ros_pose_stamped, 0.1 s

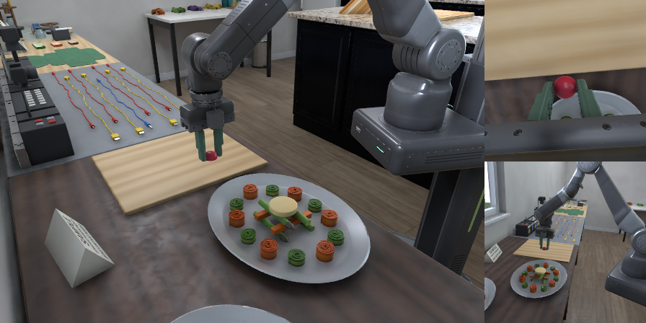R 604 70 86, 0 0 -100, -91 -42 0, 31. Camera 631 792 461, -12 -87 -49, -99 15 -2
pose: {position: {x: 0.6037, y: 0.0700, z: 0.0857}, orientation: {x: 0.842, y: -0.540, z: 0.002, w: 0.001}}
gripper: {position: 0.0308}

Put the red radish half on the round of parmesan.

pose: {position: {x: 0.5781, y: 0.1065, z: 0.1100}, orientation: {x: 0.842, y: -0.540, z: 0.001, w: 0.002}}
gripper: {position: 0.0284}
